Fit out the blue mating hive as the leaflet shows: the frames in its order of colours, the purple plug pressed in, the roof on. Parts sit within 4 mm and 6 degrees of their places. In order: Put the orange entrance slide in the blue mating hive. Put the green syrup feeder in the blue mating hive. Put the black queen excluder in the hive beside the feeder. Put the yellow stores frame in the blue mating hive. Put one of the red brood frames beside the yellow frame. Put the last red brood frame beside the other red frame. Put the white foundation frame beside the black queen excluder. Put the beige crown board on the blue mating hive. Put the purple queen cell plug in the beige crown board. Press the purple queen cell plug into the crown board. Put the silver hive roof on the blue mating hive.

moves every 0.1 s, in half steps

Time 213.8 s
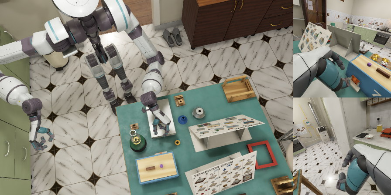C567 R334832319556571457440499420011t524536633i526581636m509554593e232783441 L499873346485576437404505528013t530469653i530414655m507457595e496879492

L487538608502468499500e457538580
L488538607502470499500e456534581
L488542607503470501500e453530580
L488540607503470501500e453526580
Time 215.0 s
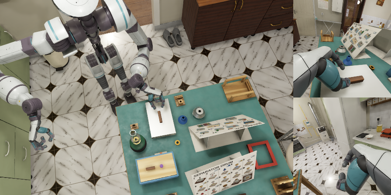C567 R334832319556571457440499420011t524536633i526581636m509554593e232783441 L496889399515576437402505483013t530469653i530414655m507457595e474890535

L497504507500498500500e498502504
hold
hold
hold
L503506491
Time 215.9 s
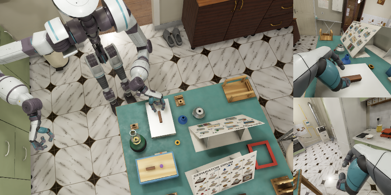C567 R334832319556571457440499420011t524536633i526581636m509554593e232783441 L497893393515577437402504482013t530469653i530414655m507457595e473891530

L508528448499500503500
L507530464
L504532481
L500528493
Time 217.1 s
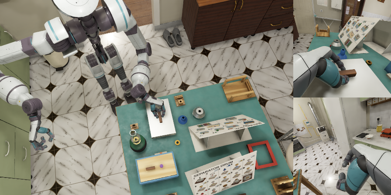C567 R334832319556571457440499420011t524536633i526581636m509554593e232783441 L498902385514577437402503482000t529460654i531422655m508456594e472892525

Lt500494500i499511498m500501501
Lt500491499i499511498
Lt500487498i499513497
Lt500484496
Lt501483495
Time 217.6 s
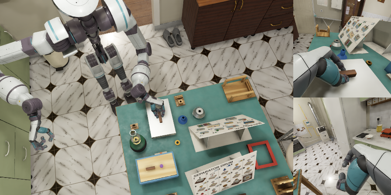C567 R334832319556571457440499420011t524536633i526581636m509554593e232783441 L498901385514576437402503482000t529459655i530424656m508457595e472892525

Lt503486495
hold
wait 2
L501492497
L501484497e510498493
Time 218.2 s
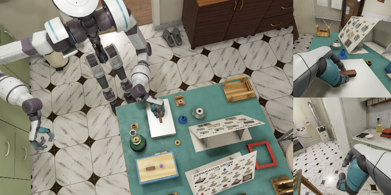C567 R334832319556571457440499420011t524536633i526581636m509554593e232783441 L498901385514577437402503482000t529459654i530424656m508457595e472892525

L501474497
L500466500
L498458504
L499454503
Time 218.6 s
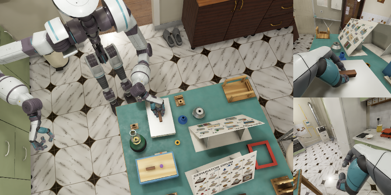C567 R334832319556571457440499420011t524536633i526581636m509554593e232783441 L498895384514577437402503482000t529459654i530424656m508457595e473892523

L498460501
L500470500e509498489
L500484500
hold
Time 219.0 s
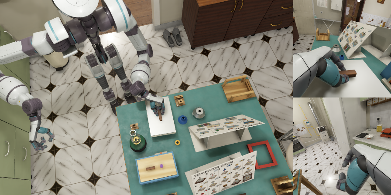C567 R334832319556571457440499420011t524536633i526581636m509554593e232783441 L498889384514577437402503482000t529459654i530424656m508457595e474891521

hold
hold
hold
L504486499500502500500
L509472499500504500500
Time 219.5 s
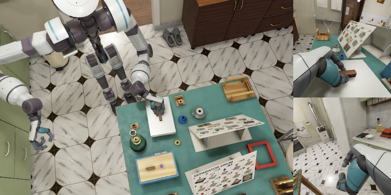C567 R334832319556571457440499420011t524536633i526581636m509554593e232783441 L499889384514577437402503482000t529459654i530424656m508457595e474891520

L518450498500506500500
L523436494500506500500e531490479
L530414491498508501500e545484470
L535404488500512500500e552480462
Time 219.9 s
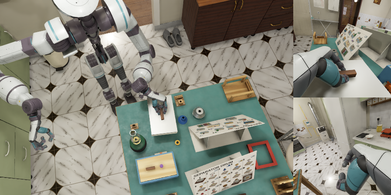C567 R334832319556571457440499420011t524536633i526581636m509554593e232783441 L503877383511577437401503487000t529459654i530424656m508457595e480889516

L540394485500514500500e558476453
L541392479500516500500e559472445
L540390473500518500500e562468441
L541394467499518498500e562462438
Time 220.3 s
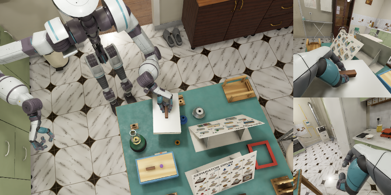C567 R334832319556571457440499420011t524536633i526581636m509554593e232783441 L511855379504577436400503498000t529459654i530424656m508457595e492884505

L541396460497522499500e563458436
L541400450498524501500e562454434
L542406440500528500500e559448433
L539412430499532498500e555444436
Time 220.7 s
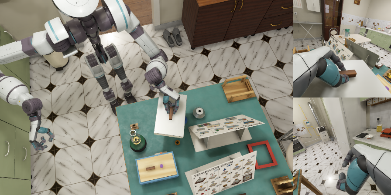C567 R334832319556571457440499420011t524536633i526581636m509554593e232783441 L519836368494577437401503514000t529459654i530424656m508457595e504874491

L534424419497536499500e550444439
L530436409497538499500e543446439
L524450404497538499500e536448442
L516468399497540499500e528452445
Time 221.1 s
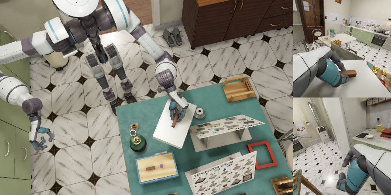C567 R334832319556571457440499420011t524536633i526581636m509554593e232783441 L524823351478577440408504539000t529459654i530424656m508457595e513862478

L510486397496540501500e517458447
L503496394494540499500e510462447
L494510395494540499500e503464447
L488522397496540501500
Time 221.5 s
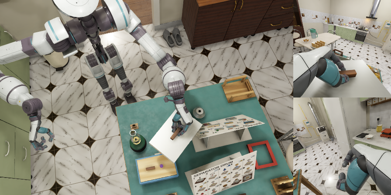C567 R334832319556571457440499420011t524536633i526581636m509554593e232783441 L524822330463577448423505563000t529459654i530424656m508457595e516853466

L481536397496538501500
L474546397496538501500
L464560404496538501500
L456566411496536501500
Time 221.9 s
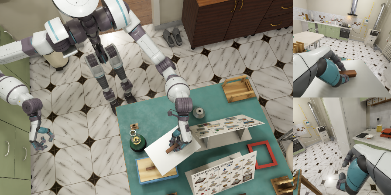C567 R334832319556571457440499420011t524536633i526581636m509554593e232783441 L518830310450577460443505582000t529459654i530424656m508457595e514846454

L450574420496532501500
L444576429496530501500
L438580441497528499500
L434580453497526499500
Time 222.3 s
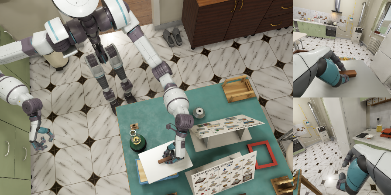C567 R334832319556571457440499420011t524536633i526581636m509554593e232783441 L507845296442576471463507593000t529459654i530424656m508457595e506841443

L439574467497520499500
L447562478498516501500
L461542488500510500500
L474528494500506500500
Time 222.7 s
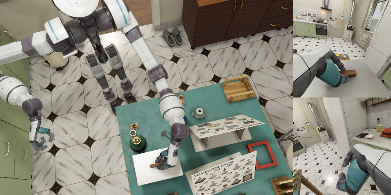C567 R334832319556571457440499420011t524536633i526581636m509554593e232783441 L497857291439576478474507596000t529459654i530424656m508457595e500841438

L486514497
hold
hold
hold
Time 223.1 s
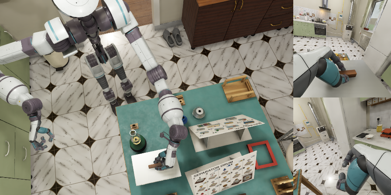C567 R334832319556571457440499420011t524536633i526581636m509554593e232783441 L495859291439576479476507597000t529459654i530424656m508457595e498842437

L501500502
hold
hold
L499504503499500498500
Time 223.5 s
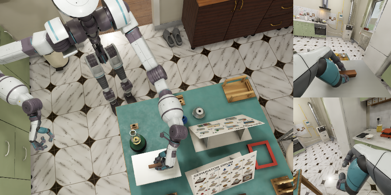C567 R334832319556571457440499420011t524536633i526581636m509554593e232783441 L495860291439576479476507597000t529459654i530424656m508457595e498842437

L498514504498500497500
L496524505496500493500
L496528505494500495500
L498524504
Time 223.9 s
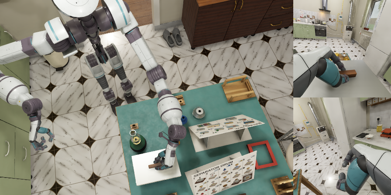C567 R334832319556571457440499420011t524536633i526581636m509554593e232783441 L494864291441578477476511597000t529459654i530424656m508457595e498845439

L499520503499500498500
L500514500
L500514500
L502510499
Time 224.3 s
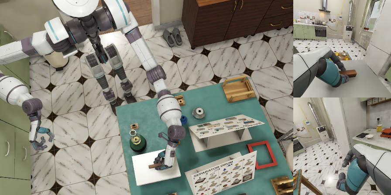C567 R334832319556571457440499420011t524536633i526581636m509554593e232783441 L494868292442578477476511597000t529459654i530424656m508457595e497846440

L505506497
L507502496
L508502497
L506502498
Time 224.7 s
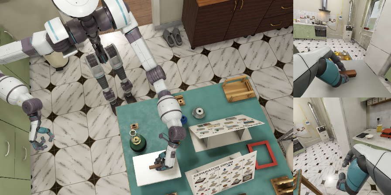C567 R334832319556571457440499420011t524536633i526581636m509554593e232783441 L495870291442578477476511597000t529459654i530424656m508457595e497845439

L503500498501500502500
L502500499
L502500499502500503500
L500504500
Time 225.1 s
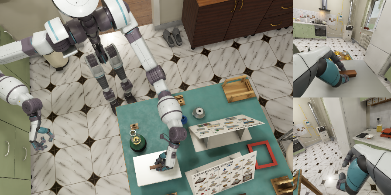C567 R334832319556571457440499420011t524536633i526581636m509554593e232783441 L496871290441578478476510597000t529459654i530424656m508457595e496844438

L498508501501500502500
L497512502501500502500
L498512501
hold
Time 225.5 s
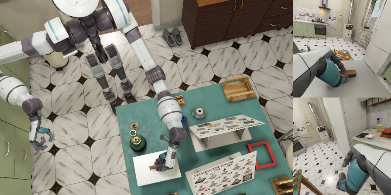C567 R334832319556571457440499420011t524536633i526581636m509554593e232783441 L495873291440577478476509597000t529459654i530424656m508457595e496845438

L500500500
hold
hold
Lt505516499i500492500
Lt508514499i500490501
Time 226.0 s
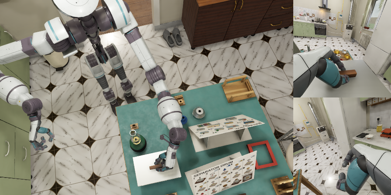C567 R334832319556571457440499420011t524536633i526581636m509554593e232783441 L495873290440577478476509597004t532464653i530421656m508457595e496844438

Lt510515498i500490500
L498502501t500508500i500495500m499500500
Lt494500501i500500499
Lt492496501i500502499
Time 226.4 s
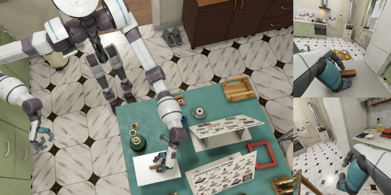C567 R334832319556571457440499420011t524536633i526581636m509554593e232783441 L495873291440577478476509597017t533474654i530414656m508457595e496845438

Lm500499500
hold
hold
L502488499t491501499i500497499m498465556
L502474499t491505499i500493499m497425564
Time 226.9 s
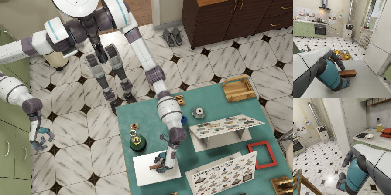C567 R334832319556571457440499420011t524536633i526581636m509554593e232783441 L495872291440577478476509597013t528470653i530415655m508457605e496844438

L500460500t493509500i500490500m497416551
L498466504t498511500i500489500m498435514
L496450515t499511500i500489500m500483498
L494420538t500511500i500489500m501511498
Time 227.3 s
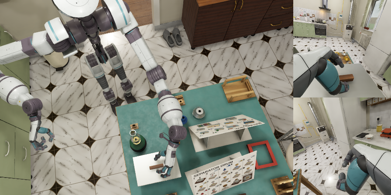C567 R334832319556571457440499420011t524536633i526581636m509554593e232783441 L495863291440577478476509597072t522481653i530402655m505375655e498844439

L487424567t500511500i500490500m501515499e543518553
L482424580i500493500m501510499e550520560
L484422583m500504500
L481430578503502501500m500502500
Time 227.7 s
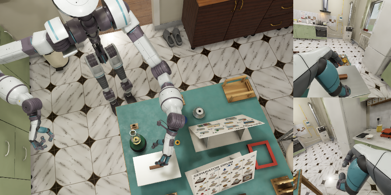C567 R334832320556571457440499420011t524536633i526581636m509554593e232783441 L492849304441577477476510596080t522492653i530393655m506390654e507849450

L483440567
L487446555
L490462543
L493474529
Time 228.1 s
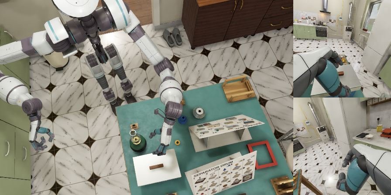C567 R334832319556571457440499420011t524536633i526581636m509554593e232783441 L489836318441578478476509597080t521492653i530392655m506392654e511851457

L497488514
hold
hold
hold
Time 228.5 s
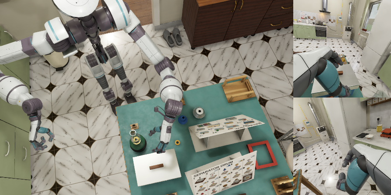C567 R334832319556571457440499420011t524536633i526581636m509554593e232783441 L489835320440577479476508597080t521492653i530392655m506392654e512851458

L500498500
hold
hold
L500498500
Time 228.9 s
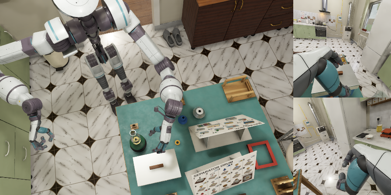C567 R334832319556571457440499420011t524536633i526581636m509554593e232783441 L489834320440577479476508597080t521492653i530392655m506392654e512850457

hold
hold
hold
hold
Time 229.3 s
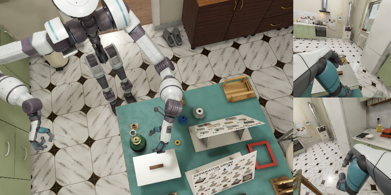C567 R334832319556571457440499420011t524536633i526581636m509554593e232783441 L489834320440577479476508597080t521492653i530392655m506392654e512850457

hold
hold
hold
hold
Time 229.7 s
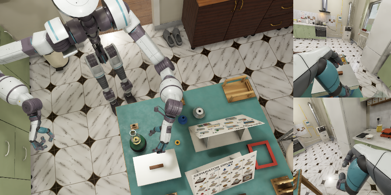C567 R334832319556571457440499420011t524536633i526581636m509554593e232783441 L489834320440577479476508597080t521492653i530392655m506392654e512850457

hold
hold
hold
hold
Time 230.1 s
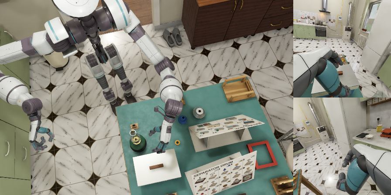C567 R334832319556571457440499420011t524536633i526581636m509554593e232783441 L489834320440577479476508597080t521492653i530392655m506392654e512850457

done
